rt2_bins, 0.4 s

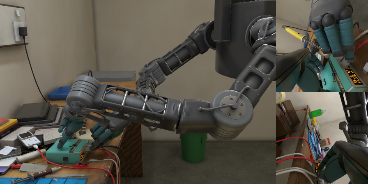R 600 198 795, 74 2 -67, 36 83 42, 0, tips 17 40 123, 16 60 125, 7 44 74, -10 40 66. L 688 172 817, 55 -18 -81, 24 97 -5, 55, tips 15 -12 124, 21 -81 125, 4 -82 125, -12 -82 122. Camera 598 1006 1133, -16 -96 -22, -98 17 -3

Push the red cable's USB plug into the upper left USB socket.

0 125 130 132 128 128 128 255 128 128 128 128 128 128 127 128 128 128 129 128 131 128 137 128 128 128 107 128 128 128 128 128 128 128 128 128 128 128 128
